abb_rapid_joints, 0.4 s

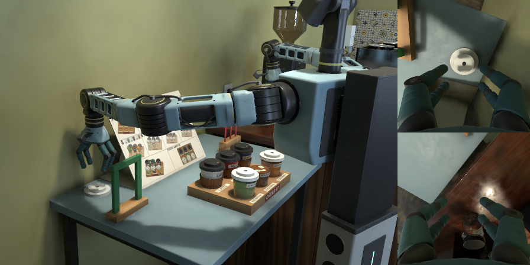R joints 102 38 -100 51 -89 101 -141, 585 -379 227, -8 -16 -98, 89 -46 0, 56, tips 18 -36 131, 19 36 131, -19 36 131, -19 -36 131. L joints 74 54 -71 53 -101 89 33, 553 485 99, 0 0 -100, 81 58 0, 56, tips 19 36 131, 19 -36 131, -19 -36 131, -19 36 131. Torso joints 704. Base. Camera -643 980 612, 76 -58 -30, -60 -80 4
T_ROB_R: MoveAbsJ [102.5,38.3,-100.0,51.4,-89.0,100.7,-141.0], vmax, fine, tool0;
T_ROB_R: g_MoveTo 56.1;
T_ROB_R: Set_thumb [18.4,-36.2,130.7];
T_ROB_R: Set_index [18.6,36.1,131.3];
T_ROB_R: Set_middle [-18.6,35.6,131.2];
T_ROB_R: Set_ring [-18.6,-36.3,130.7];
T_ROB_L: MoveAbsJ [73.9,54.0,-70.6,52.7,-101.2,89.2,32.9], vmax, fine, tool0;
T_ROB_L: g_MoveTo 55.5;
T_ROB_L: Set_thumb [19.1,35.8,130.9];
T_ROB_L: Set_index [18.6,-35.9,131.2];
T_ROB_L: Set_middle [-18.6,-36.1,131.5];
T_ROB_L: Set_ring [-18.6,35.8,131.2];
Set_torso [704.4];
Set_base [0.0,0.0,0.0];

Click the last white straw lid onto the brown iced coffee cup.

T_ROB_R: MoveAbsJ [102.5,38.4,-100.0,51.6,-89.0,100.7,-140.9], vmax, fine, tool0;
T_ROB_R: g_MoveTo 56.2;
T_ROB_R: Set_thumb [18.4,-36.4,130.7];
T_ROB_R: Set_index [18.6,35.6,131.4];
T_ROB_R: Set_middle [-18.6,36.0,131.2];
T_ROB_R: Set_ring [-18.6,-36.4,130.6];
T_ROB_L: MoveAbsJ [67.3,49.8,-71.5,45.6,-100.9,80.5,29.6], vmax, fine, tool0;
T_ROB_L: Set_thumb [19.1,35.3,130.9];
T_ROB_L: Set_index [18.6,-36.3,131.2];
T_ROB_L: Set_middle [-18.6,-36.4,131.5];
T_ROB_L: Set_ring [-18.6,35.5,131.2];
Set_base [0.0,-0.1,0.0];
